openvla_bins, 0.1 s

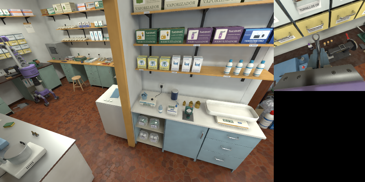R -3407 -787 2664, -61 36 71, 52 -49 70, 12. Base. Camera 1231, -7 -84 -54

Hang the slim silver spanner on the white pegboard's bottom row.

128 128 128 128 128 128 0 130 151 128
